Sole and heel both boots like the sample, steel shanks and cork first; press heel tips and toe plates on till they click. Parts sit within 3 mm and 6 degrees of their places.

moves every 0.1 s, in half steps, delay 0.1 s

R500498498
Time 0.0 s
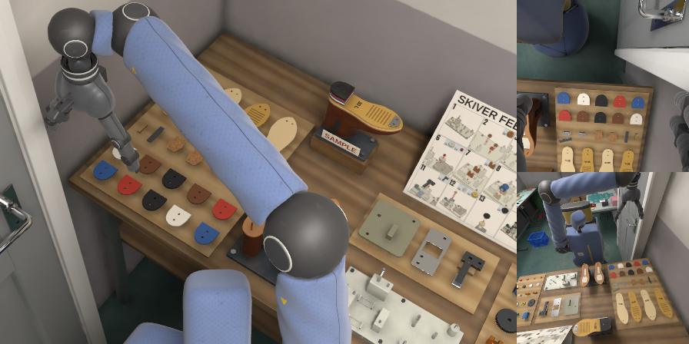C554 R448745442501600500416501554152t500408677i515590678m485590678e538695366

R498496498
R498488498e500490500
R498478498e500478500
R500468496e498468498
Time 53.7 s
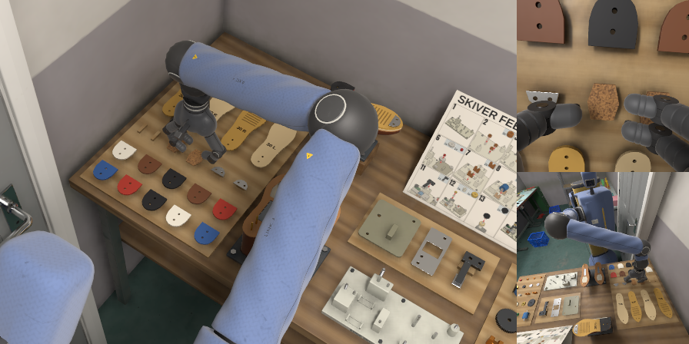C554 R492837508500600499415500553040t500468659i515530661m485530660e558711430

R496524498
R496514498
hold
R499500498
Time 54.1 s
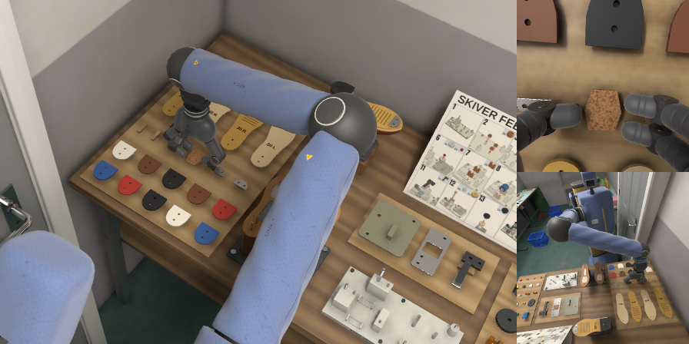C554 R491841508500600499415500553040t500468659i515530661m485530660e558713431

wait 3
Rt500507499i500494499m500495500
hold
Rt500506500m500495500
Ri500495500m500495500
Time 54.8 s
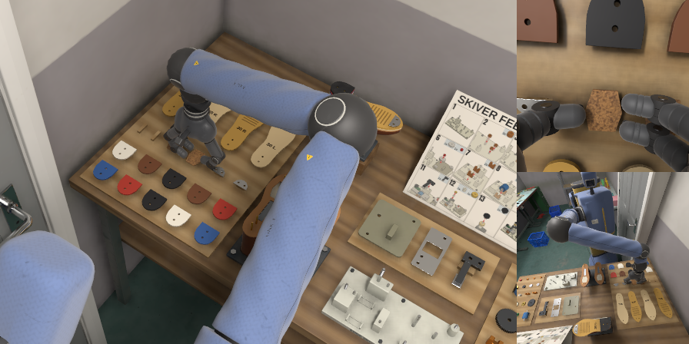C554 R491841508500600499415500553032t500473658i515526660m485527660e558713431

Ri500495500m500495500
Rt500502500i500495500m500495500
Rt500503500i500495500m500495500
Rt500504500i500495500m500495500
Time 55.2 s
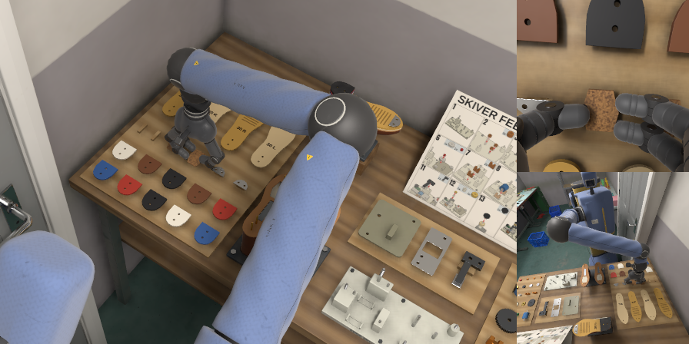C554 R491841508500600499415500553023t500475659i515521660m485522660e558713431

Rt500504500i500495500m500495500
Rt500504500i500495500m500495500
Rt500504500i500495500m500495500
Rt500504500i500495500m500495500
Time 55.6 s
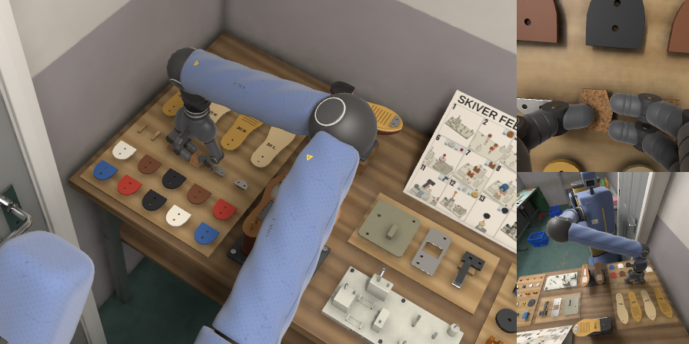C554 R491841508500600499415500553012t500481659i515514660m485515660e558713431

Rt500504500i500495500m500499500
Rt500504500i500495500m500501500
Rt500504500i500496500
Rt500504500i500499500
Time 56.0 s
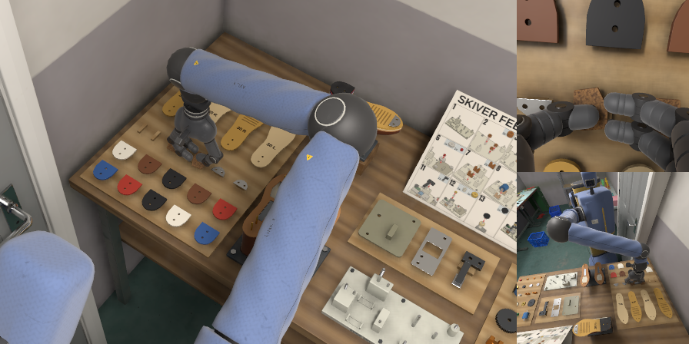C554 R491841508500600499415500553003t500486658i515509660m485514660e558713431

Rt500504500i500501500
Rt500504500
Rt500500499i500498499m500498499
Rt500501498i500495498m500496498
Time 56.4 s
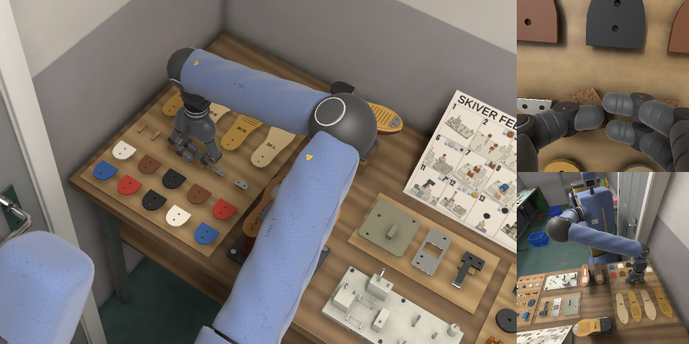C554 R492841508500600499415500553000t500491658i515509660m485514660e558713431

R497494499t500503497i500493497m500494497
R499486498
R501474494t500503499m500497499e499486494
R505460490e504478488
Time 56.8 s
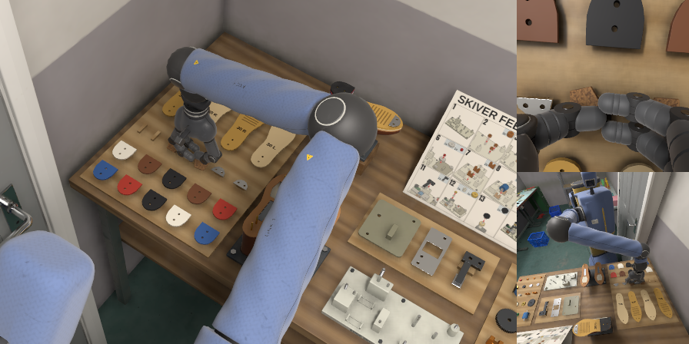C554 R492840508500600499415500553000t500492656i515504659m485509658e558713431

R516448483e513472480
R526440477t500503499m500499500e524466471
R537434468
R546434457
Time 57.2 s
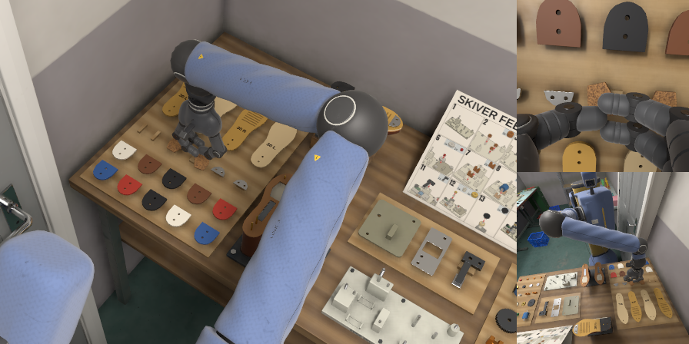C554 R495830505500600500415500553000t500493656i515504659m485508658e562705425

R554436450t500501500i500498500m500500501
R559442447t500498502i500501501m500502502e553468441
R562448445t500499501e552468437
R564450444m500501501e553472434
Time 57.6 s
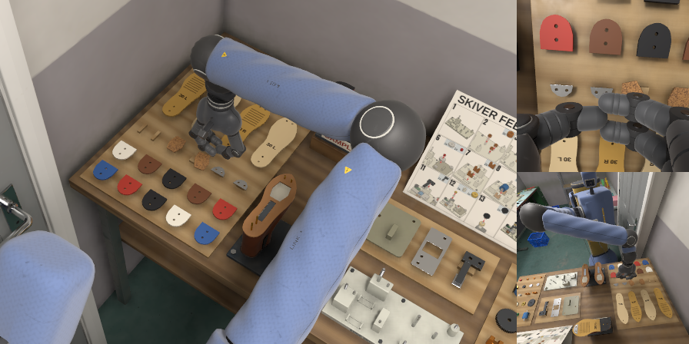C554 R507817495499600500415499553000t500492657i515505660m485508659e574697413

R565452441t500501500i500499499
R565456441499502498500t500503498i500497498m500498499
R569464441t500504497i500496497m500497498
R569474441t500502499i500497499m500498499e552492432
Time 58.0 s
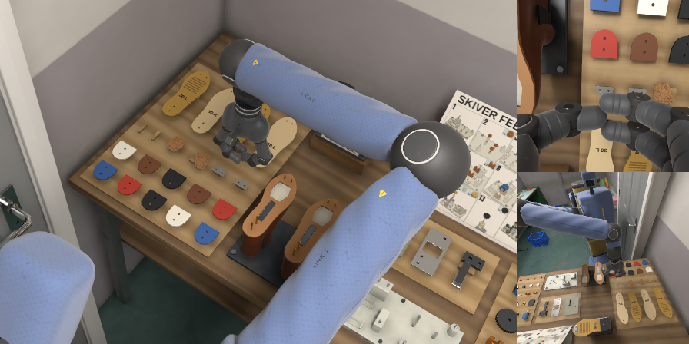C554 R524806481500600501416499554000t500493657i515505659m485509659e590691393

R564490444t500499501i500500501m500501501e548498437
R555504449i500500501e545510448
R546516457e540518461
R537520468i500500499e531518471
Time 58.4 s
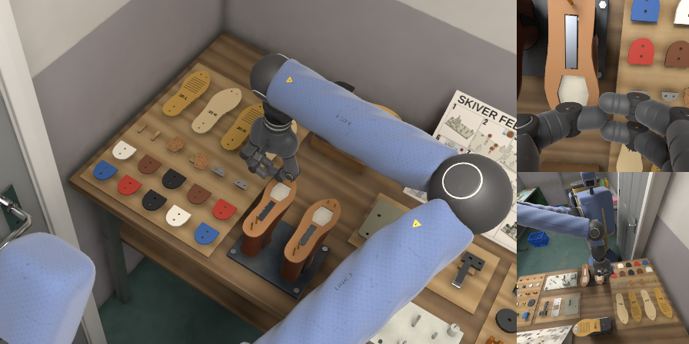C554 R537805470499600501416499554000t500492657i515505660m485509659e598691382

R521518477
R509514488t500501500i500499499m500500499
R501508494t500503498i500497498m500498498
R501502497t500504498i500496498m500497498
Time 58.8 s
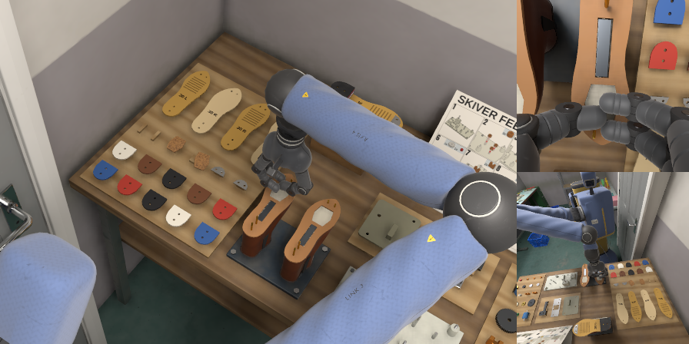C554 R543809465500600500416500554000t500492657i515506660m485509659e603694378

R499498498t500501500i500499500m500500501
Rt500499501m500501501
hold
R494496501t500497501i500502500m500503501
R489492505t500490502i500510501m500509501
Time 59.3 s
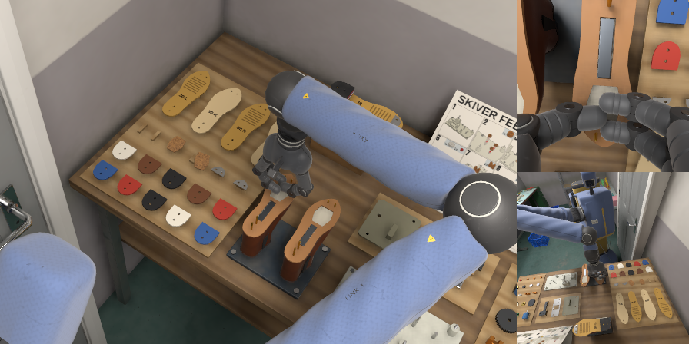C554 R543810465500600500416500554000t500492658i515505660m485509659e603695378

R481486514500498500500t500482502i500519500m500517501
R468482525503496501500t500481500i500520500m500517500
R452484537504492502500e475492532
R441486549505488504500e465492543
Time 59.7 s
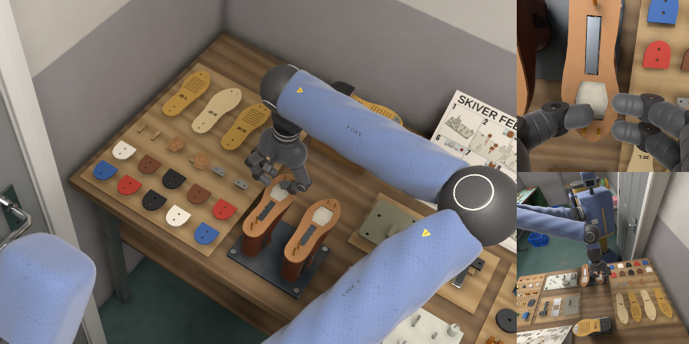C554 R539807468500600501415499553023t500476660i515521660m485523660e600693381

R430496558507484503500i500503500
R424510564509478506500
R424524564510474508500e473524555
R428538562511472507500e476530553
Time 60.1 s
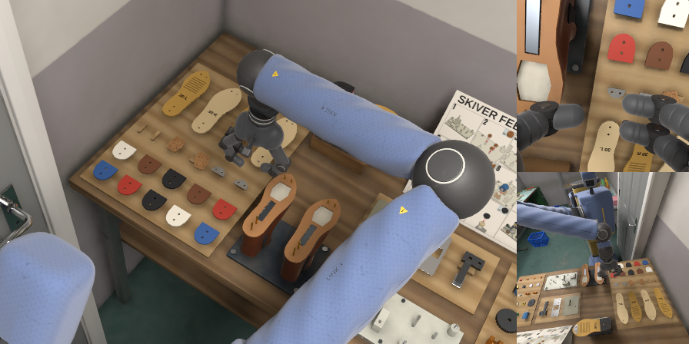C554 R525807481496600504409495541036t500470658i515528660m485528660e592693392

R430550558512472509500e481538552
R431560555512470509500
R437562554512472509500
R441562549511476507500
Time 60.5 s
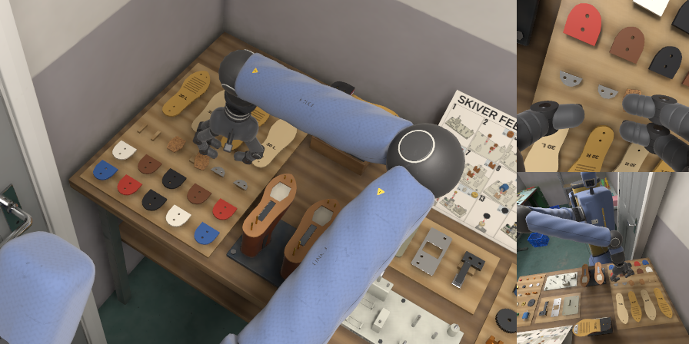C554 R507820496488599510402486517036t500470659i515528660m485528660e584702408

R448554542510480505500e483544541
R457542534508484505500e485534533
R470530523505490504500e491528524
R482518516505494504500
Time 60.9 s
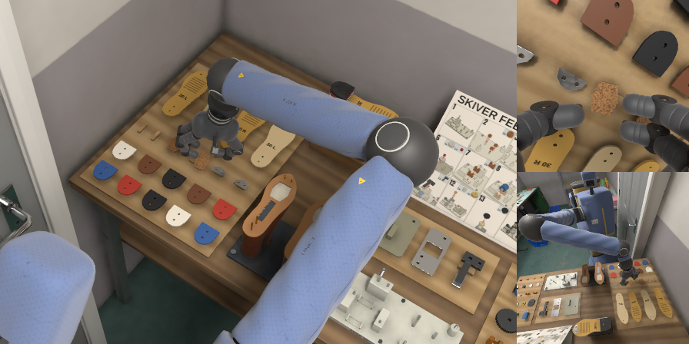C554 R497831504483598513402482504036t500470659i515529660m485528660e580708415

R490510506
hold
hold
hold
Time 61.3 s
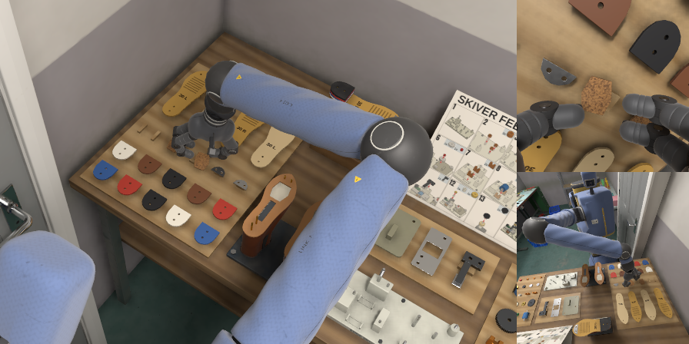C554 R495834506481597514402481501036t500470659i515528660m485528660e579711417

R497502499
R497510499
R496520498
R498526497
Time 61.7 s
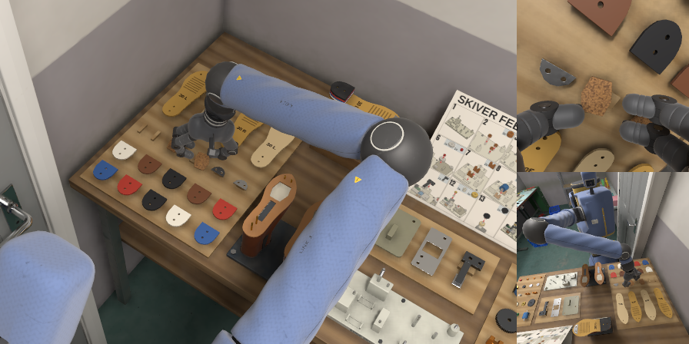C554 R495835506481597514402481501036t500470659i515528660m485528660e579712417

R498528497503500501500
R499524498
R499514498
hold
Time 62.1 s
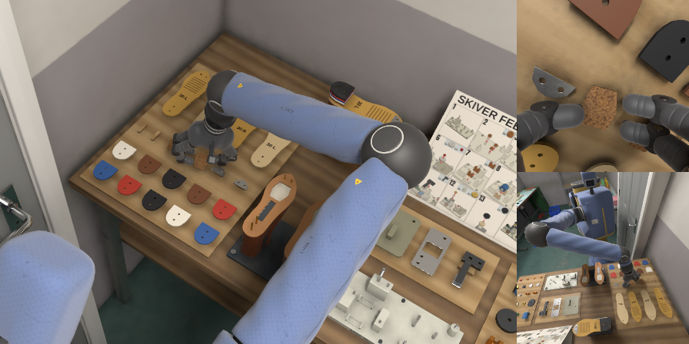C554 R495841506480597515402480500036t500470659i515528660m485528660e580716418

R496500498
hold
hold
hold
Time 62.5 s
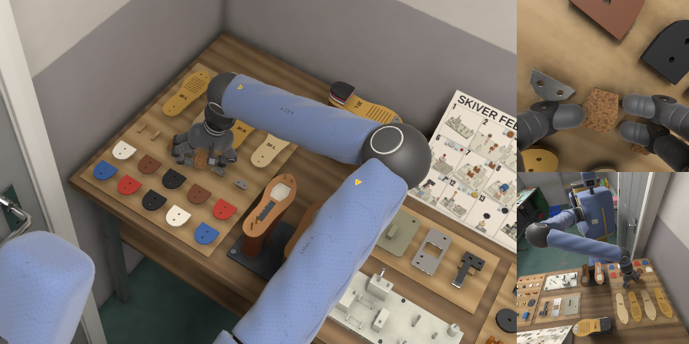C554 R495842506480597515402480500036t500470658i515528660m485528660e580716418

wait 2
Rt500499501
hold
Rt500506500i500495500m500495500
Rt500505500
Ri500495500m500495500
Rt500502500i500495500m500495500
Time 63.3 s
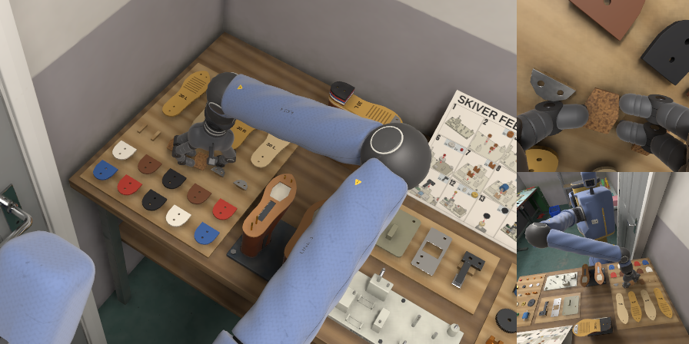C554 R495842506480597515402480500027t500475658i515524660m485524660e580716418

Ri500495500m500495500
Rt500502500i500499500m500495500
Rt500503500i500501499m500500501
Rt500504501m500501500
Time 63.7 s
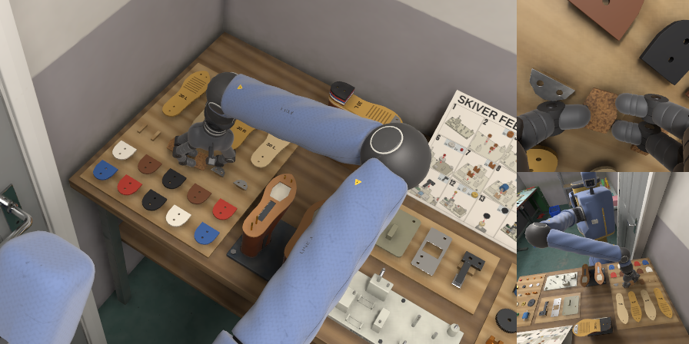C554 R495842506480597515402480500021t500478658i515522660m485520661e580716418

Ri500501500
Rt500503500
Rt500503500
Rt500503500
hold
Rt500502501
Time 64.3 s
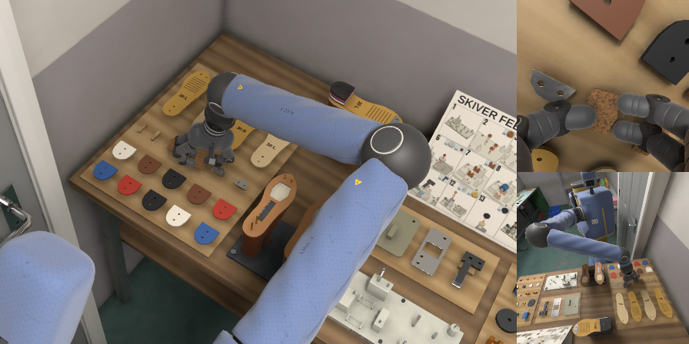C554 R495842506480597515402480500017t500483658i515523660m485521660e580716418

Rt500502501
hold
Rt500502501
hold
Rt500502501
hold
Rt500502501
hold
Rt500502501
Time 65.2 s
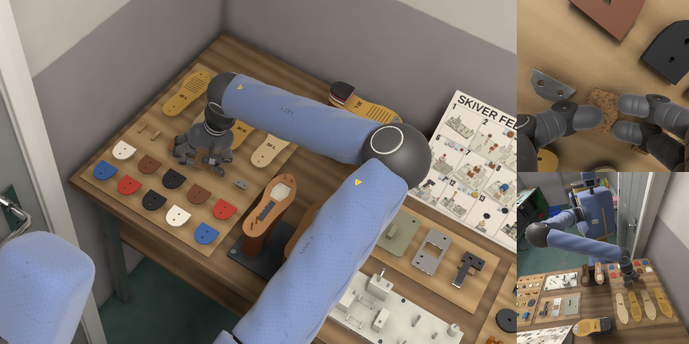C554 R495842506480597515402480500011t500489658i515523660m485521660e580716418

hold
Rt500502501
Rt500499501
Rt500498499i500498499m500497499
Rt500500498i500496498m500495498
Rt500503498i500495498m500494498
Rt500502499i500497499m500496498
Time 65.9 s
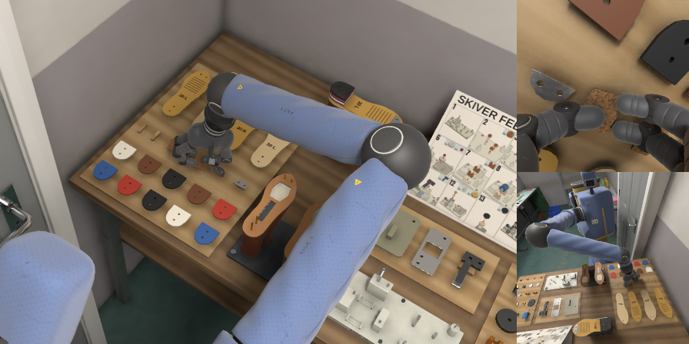C554 R495842506480597515402480500008t500490657i515521659m485520660e580716418

R499496498t500499501i500500501m500499500
R499494498
R499492498t500499501
R497488499t500501500i500499500e496494500
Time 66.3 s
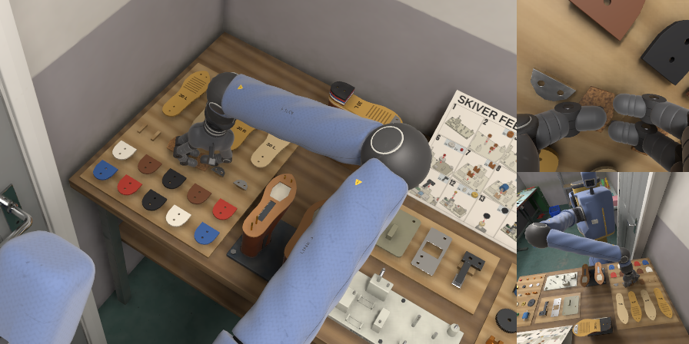C554 R495841506480597515402480500005t500491657i515519659m485517659e581716418

R497488499t500501502i500496501m500496501
hold
Rt500500501i500496500
Rt500497500i500496500
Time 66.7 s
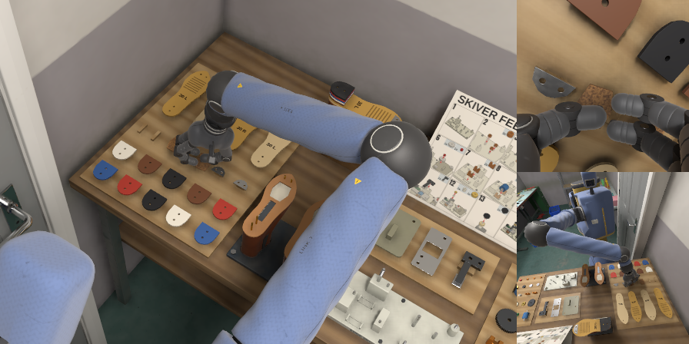C554 R495840506480597515402480500001t500492658i515517660m485514660e580714418

R497496499t500485500i500505500m500508500
R497490499499502498500t500478500i500514500m500516500
R499484498497504495500i500514500
R500480500496504493500
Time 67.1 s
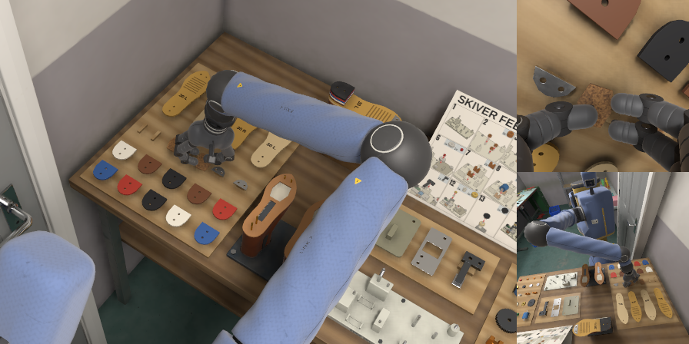C554 R495839506481597515402481502026t500475659i515523660m485523660e579713418

R500480500494504494500t500497500
R501480502494506494500
R501482502496506493500
R500486500497502495500
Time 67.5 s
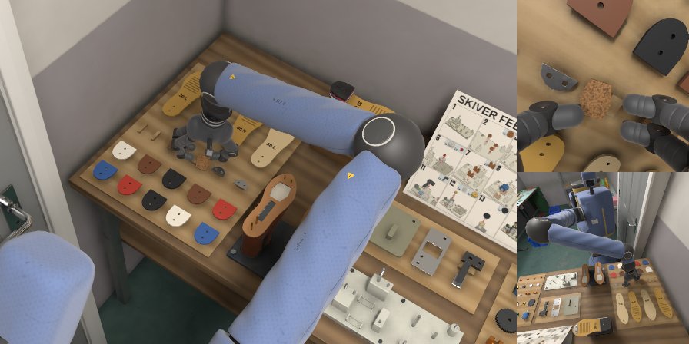C554 R496835506486598512401485506037t500469659i515529660m485529660e575710419

R500490500498502497500
hold
hold
hold
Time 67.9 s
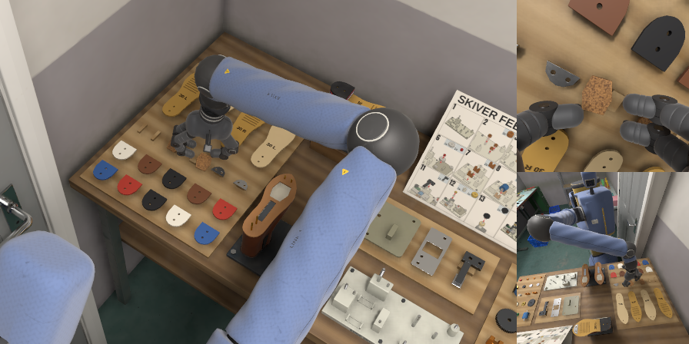C554 R496834507488599511401487507037t500469659i515529660m485529660e573709420

R497502499
R499510498498498501500
R499520498496498500500
R499528498496498500500
R497528499e496520512
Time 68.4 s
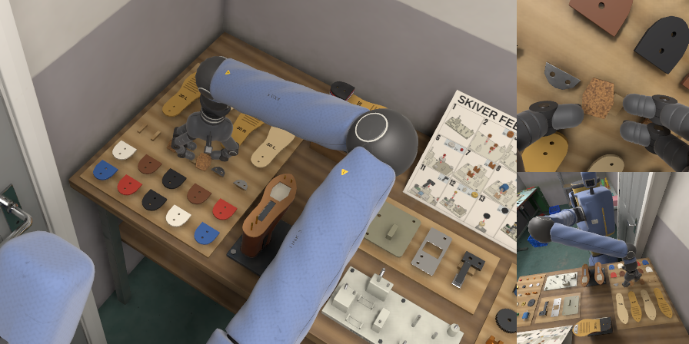C554 R496837506488599509401487507037t500469659i515529660m485529660e573711421

R497524499498498501500e496516509
R496514498
R498506497
hold
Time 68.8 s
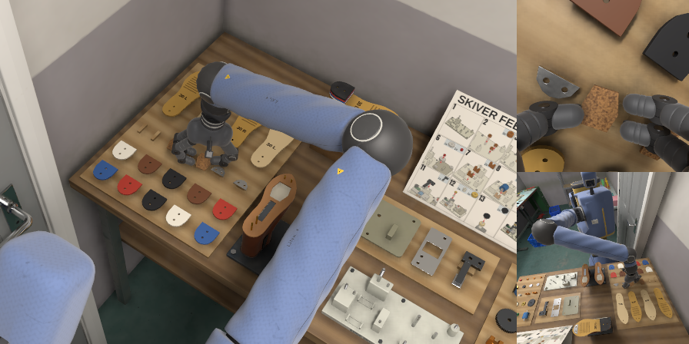C554 R496842507487599507401487506037t500470658i515529660m485529660e572713423

R497500499
hold
hold
R497498499
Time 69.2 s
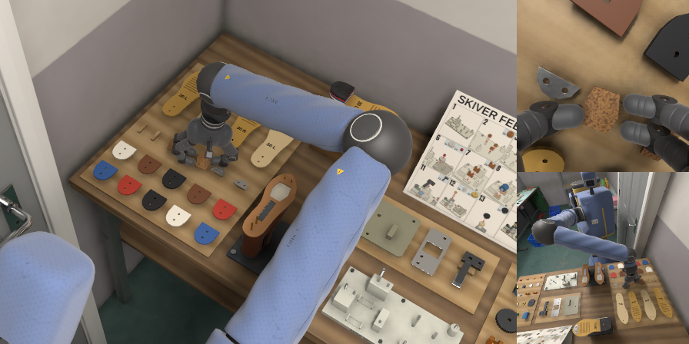C554 R496842506487599507401487506036t500470658i515529660m485529660e572714423

R497494499
R501494497t500499502
R503496498500502500500t500499501
R502500499t500501500
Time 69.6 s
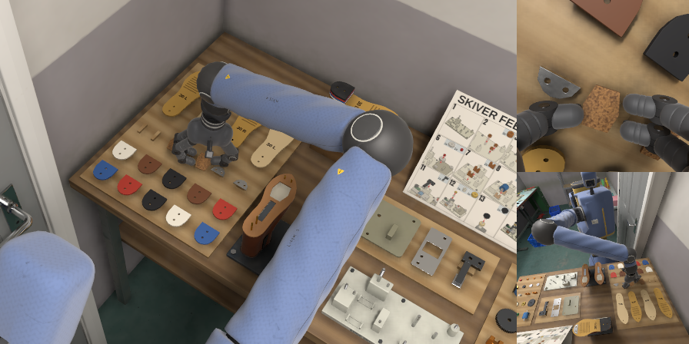C554 R496842506487599507401487506037t500469659i515529660m485529660e573713423

R499502498t500501499
R499502498
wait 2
Rt500504500i500496501m500496500
Rt500505500m500495500
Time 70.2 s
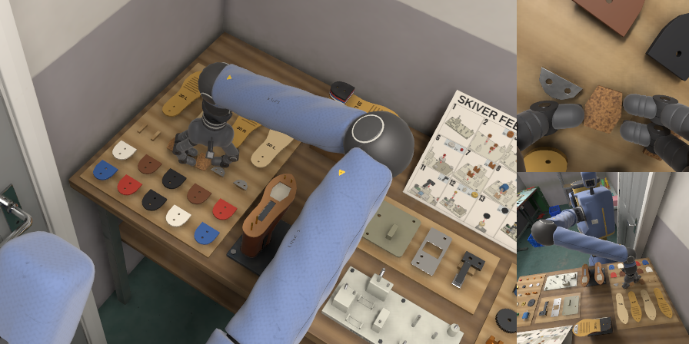C554 R497842506487599507401486507037t500470659i515529660m485529660e573714422

Ri500495500m500495500
R499502498t500503500i500495500m500495500
Ri500495500m500495500
Rt500502500i500500501m500495500
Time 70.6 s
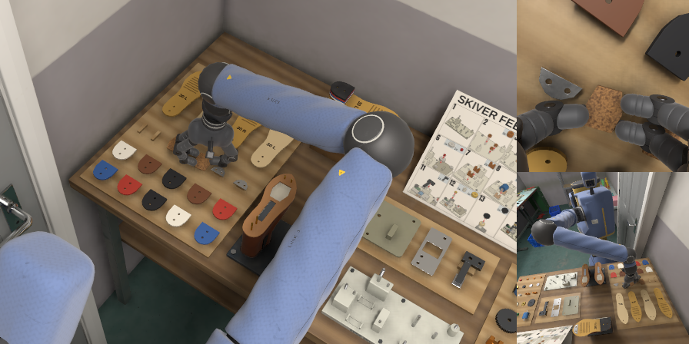C554 R497842506487599507401486507028t500475658i515526660m485524660e573714422

Rt500502500i500501500m500501500
Rt500503500
Rt500503501
hold
Rt500502501
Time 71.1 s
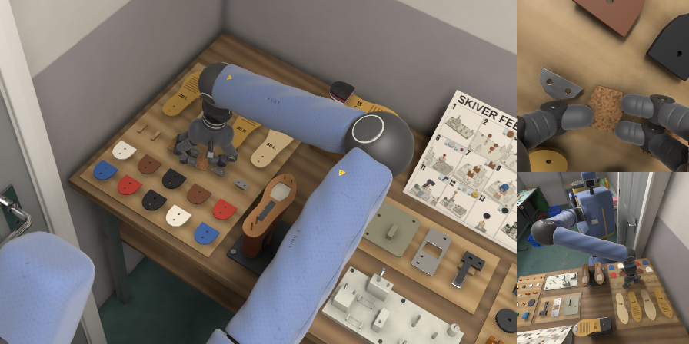C554 R497842506487599507401487507022t500480658i515527660m485524660e573714422

Rt500502501
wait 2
Rt500500501
Rt500500501
Rt500496501
